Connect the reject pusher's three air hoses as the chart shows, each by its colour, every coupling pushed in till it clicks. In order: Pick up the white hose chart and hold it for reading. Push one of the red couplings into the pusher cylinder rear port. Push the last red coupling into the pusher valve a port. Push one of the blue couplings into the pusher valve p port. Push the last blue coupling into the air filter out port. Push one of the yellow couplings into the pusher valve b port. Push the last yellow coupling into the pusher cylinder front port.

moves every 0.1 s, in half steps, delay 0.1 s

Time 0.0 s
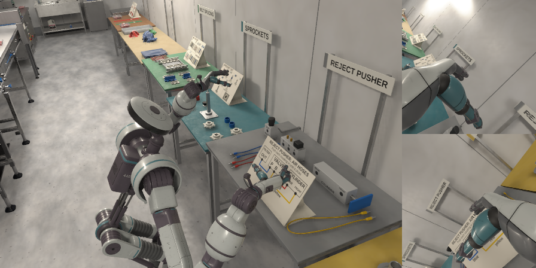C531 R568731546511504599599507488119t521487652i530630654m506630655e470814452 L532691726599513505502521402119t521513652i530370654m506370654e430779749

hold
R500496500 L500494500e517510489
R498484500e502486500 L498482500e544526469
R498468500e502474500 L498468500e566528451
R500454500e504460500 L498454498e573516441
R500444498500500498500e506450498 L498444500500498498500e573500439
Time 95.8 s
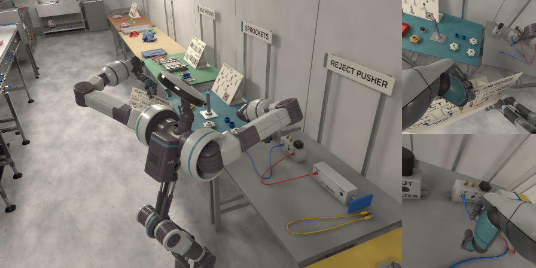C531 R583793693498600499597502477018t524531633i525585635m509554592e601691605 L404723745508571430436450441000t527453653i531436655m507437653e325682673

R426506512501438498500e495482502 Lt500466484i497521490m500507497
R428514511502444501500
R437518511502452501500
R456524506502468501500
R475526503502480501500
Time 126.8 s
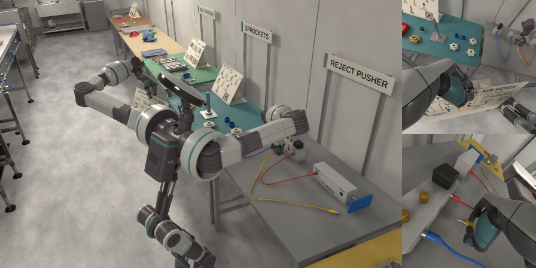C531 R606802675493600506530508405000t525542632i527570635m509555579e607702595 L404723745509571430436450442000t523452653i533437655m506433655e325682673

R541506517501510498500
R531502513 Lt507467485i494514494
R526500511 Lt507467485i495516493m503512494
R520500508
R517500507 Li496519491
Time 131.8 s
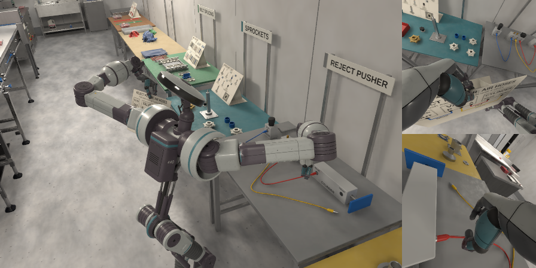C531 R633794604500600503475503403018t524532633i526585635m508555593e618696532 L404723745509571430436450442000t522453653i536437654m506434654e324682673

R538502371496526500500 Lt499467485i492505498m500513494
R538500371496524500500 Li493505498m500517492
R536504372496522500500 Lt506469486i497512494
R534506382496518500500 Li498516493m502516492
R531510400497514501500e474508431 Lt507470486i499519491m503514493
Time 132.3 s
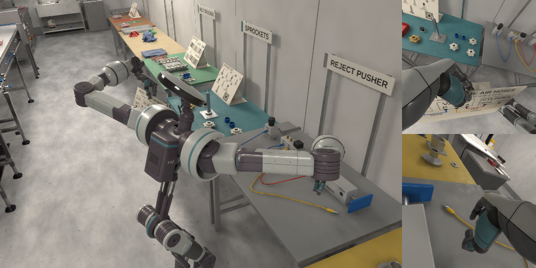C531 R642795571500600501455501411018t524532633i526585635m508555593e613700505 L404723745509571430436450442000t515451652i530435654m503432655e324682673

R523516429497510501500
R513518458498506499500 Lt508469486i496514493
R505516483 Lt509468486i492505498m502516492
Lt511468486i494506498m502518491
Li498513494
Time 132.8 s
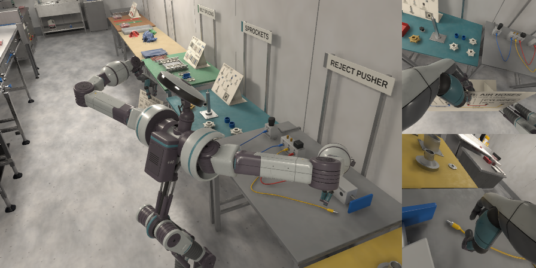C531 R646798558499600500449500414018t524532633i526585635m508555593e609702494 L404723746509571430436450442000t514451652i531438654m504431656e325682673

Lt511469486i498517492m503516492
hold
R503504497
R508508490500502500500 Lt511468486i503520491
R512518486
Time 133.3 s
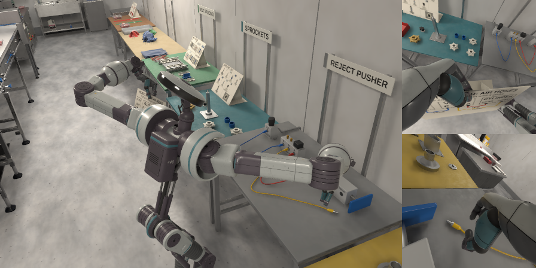C531 R646799558499600500450500414018t524532633i526585635m508555593e609702495 L404723745509571430436450442000t516452652i525437654m504432655e325682673

R516530483500502500500
R515544485500502500500
R512554488
R507552494
R502540496
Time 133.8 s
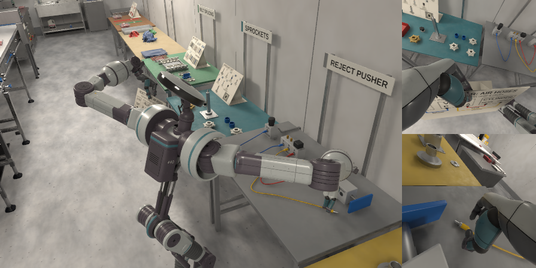C531 R650808554499600500448499415018t524532633i526585635m508555593e610705496 L404723745509571430436450442000t516452652i526437654m504433655e325682673

R500524500 Lt512468485
R498516499
R500510500
hold
hold
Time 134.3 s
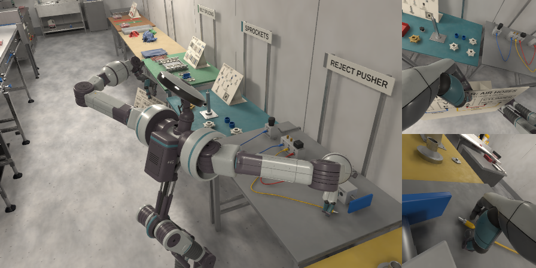C531 R650814554499600500448499415018t524532633i526585635m508555593e611707497 L404723745509571430436450442000t516452652i526437654m505433655e325682673

Lt513467485
hold
Rt501501501i500499501
Rt500504501i500496501
R500500500
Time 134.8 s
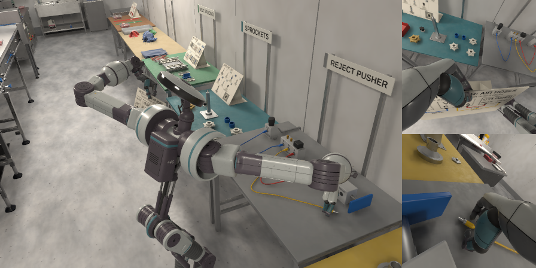C531 R650814554499600500448499415018t524532633i526585635m508555593e611707497 L404723746509571430436450442000t516452652i526437654m505433655e325682673

Rt500504500i500495500
Ri500495500 Lt514467485
R502502501i500495500
Rt500502499i500495500
Rt500502500i500495501
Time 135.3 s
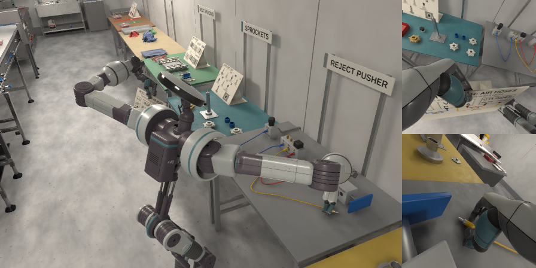C531 R650814554499600500448499415009t524537633i526577635m508555593e611707497 L404723746508571430436450442000t517452652i526437654m505433655e325682673

Rt500503500i500495500
Rt500503500i500495500
Rt500504500i501495500
Rt500502499i500498499
Rt502510495i502492495m500500497 Lt515467485i503519491m502514492
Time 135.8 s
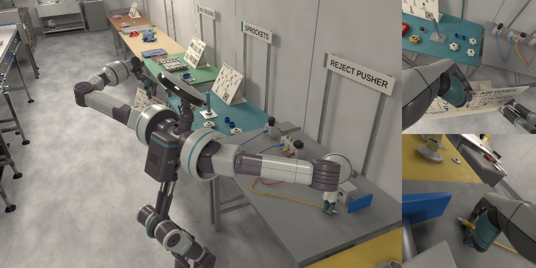C531 R650813554499600500448500415003t524540634i527571636m508555593e611707497 L404723746509571430436450442000t517452652i526437654m505433655e325682673

Rt502517491i503485491m500499496
Rt503518491i504483490
Rt502519491i503482490m500500496 Lt514467485i500517492m502514492
Rm500500496
R500502500t503519491m500500496 Li498515493
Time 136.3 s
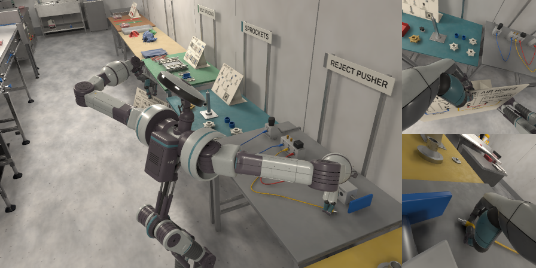C531 R650814554499600500448500415000t524542632i527569634m508554589e611707497 L404723746508571430436450442000t520453652i531437654m505433654e325682673

Rm500500496 Li495513494m501515492
hold
Rm500500496 Li497516493
Lt511467485i499519492
Rt505518491m500501497
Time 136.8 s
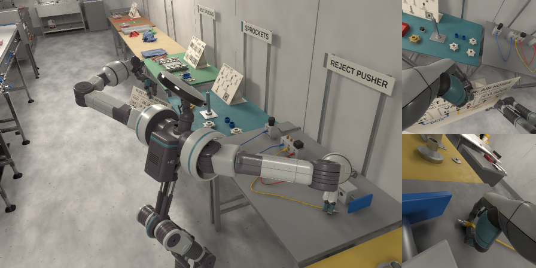C531 R650814554499600500448500415000t523542632i529569635m508554582e611707497 L404723746509571430436450442000t523452653i529435655m506435654e325682673

hold
Li492515493m501512493
Rm500501499
R498502499
R495498502 Lt504467485i496520491
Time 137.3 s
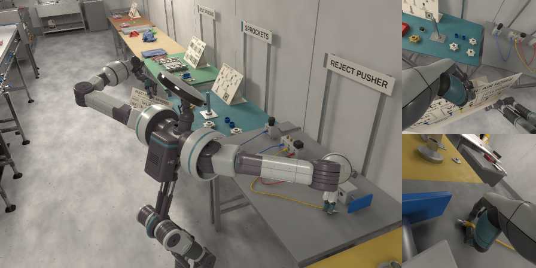C531 R650814554499600500448500415000t523542632i529569635m508556579e611707497 L404723746509571430436450442000t528452653i531434655m507436653e325682673

R491490505 Li498523490
R485480509e499490497 Lt503468485i500524489m500509495
R480464511500498500500e495480491 Lt502469485i503525488
R478444512502492501500
R484432508504476500500 Lt500469485i500523489m500508496
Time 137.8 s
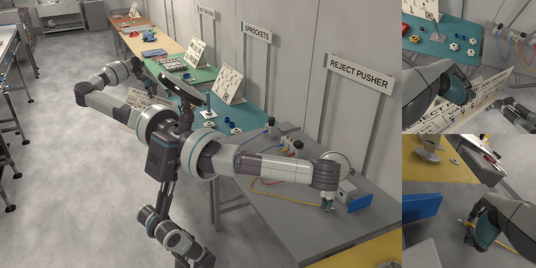C531 R646809556500600500449500414000t523542632i529569635m508556579e610706496 L404722746509571430436450442000t530451653i530434655m507438652e325682673

R493438495504456502500 Lt498468485i498521490
R492452488504442502500
R477468493504438502500
R462490502506438502500 Lt496468485i495519492
R458506508506438502500 Li494517493
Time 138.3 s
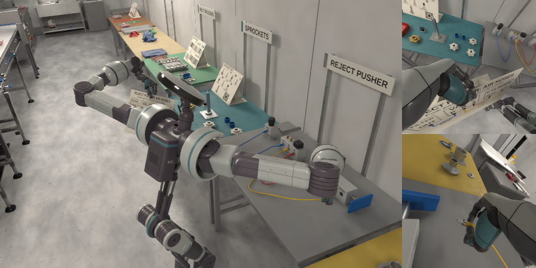C531 R642796556498600504489503401000t523542632i529569635m508556579e605703486 L404723745508571430436450442000t531452653i535435655m507437653e324681673

R473520513507440505500
R498528516505446504500t505519491i502483490
R520526515506458502500 Lt496468485i496520491
R527516513504472502500 Li496521490m500508496
R523506507502486501500
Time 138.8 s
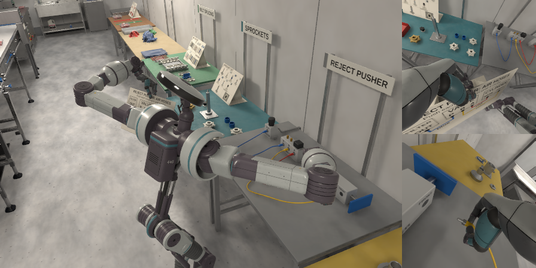C531 R639801559493600506534508406000t524542633i527569635m508556579e602705481 L404723746508571430436450442000t529452653i534434655m507438652e324681673

Lt495467484i493517492
Lt496466484i490511495
Li492513494m501512494
Li496517492
R504500502 Li498520491
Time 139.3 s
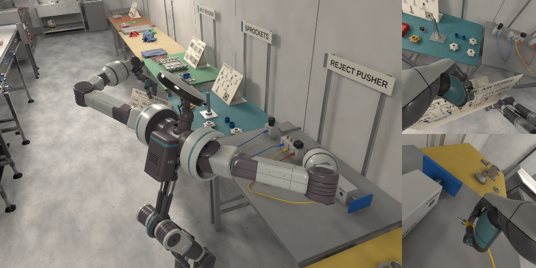C531 R641801560492600506537508408000t525542633i527569635m508556579e603705481 L404723746508571430436450442000t523452653i531435655m506435653e324681673

R517504507501502498500
R533506514
R548506520501504498500 Li496517492
R555506525501506498500
R551506523501506498500
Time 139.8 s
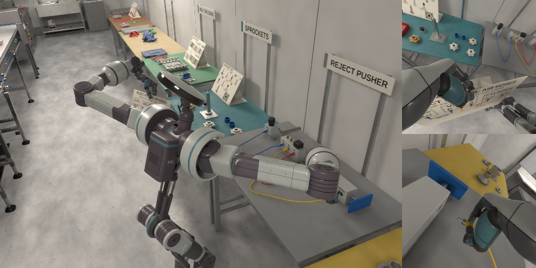C531 R649802563493600507535509407000t525542633i527569635m508556579e605705485 L404723745508571430436450442000t523453653i533436654m506435654e324681673

R544506518501504498500
R536502513
R528500510
R522500509
R517500507
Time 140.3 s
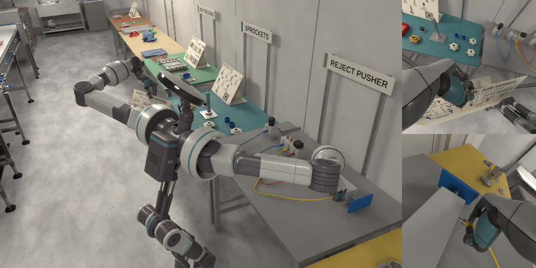C531 R658803567494600507533509406000t525542633i527569635m508556579e609704493 L404723745508571430436450442000t523453653i533436654m506434654e324681673

R513500505 Li496518492
R510500502
hold
hold
R502500501
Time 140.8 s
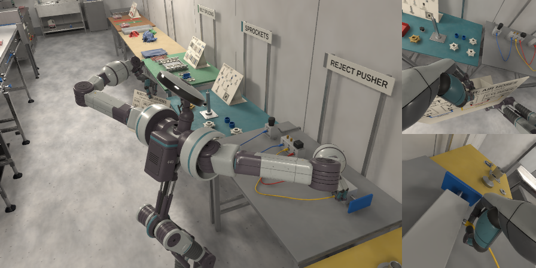C531 R661803568494600507533509406000t525542633i527569635m508556579e610704495 L404723745508571430436450442000t523453653i535437654m506434654e324681673

R502500501
hold
R506500502500502500500
R513500505500504500500
R518500508500506500500
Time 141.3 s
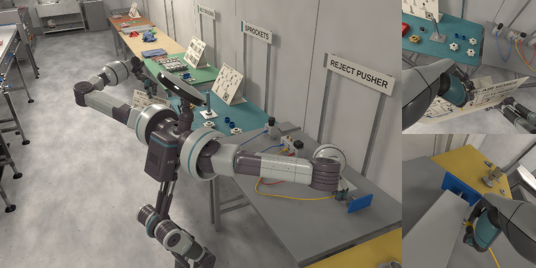C531 R661803568495600507532509406000t525542633i527569635m508556579e610704495 L404723745508571430436450442000t523453653i535437654m506434654e324681673

R522500509499506502500 Lt503466485i494518491
R520500508
R520500508
R517502507500500500500
hold
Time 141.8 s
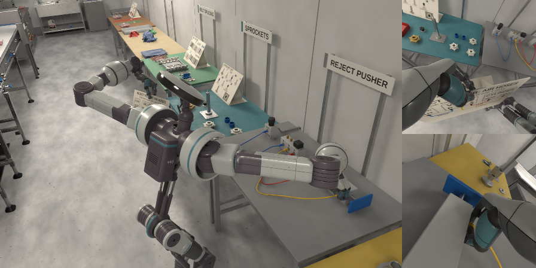C531 R664803569494600507529508405000t523542632i527570635m508556579e611704499 L404723745508571430436450442000t523453653i535437654m506434654e324681673

Rt504518491
hold
Lt503465484i493519491
Rt503514493i503486492 L507498503
R508502506t502505498i501495498 L518496503
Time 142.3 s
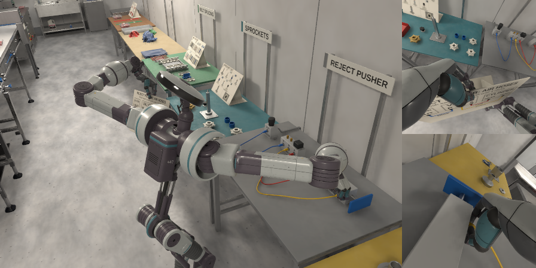C531 R664803569495600507528508404000t522542632i527570635m508556579e611704499 L404723745509571430436450442000t523453653i534437654m506434654e324681673

R505502504t501500500i500499500 L533492505
Rt501499500i499500500 L556488506
Rt501499500i500500499 L577482508500502500500
R501504503t501499500i500500499 L600478505499504502500
R499500502t501497500i500502499 L616476503499504502500
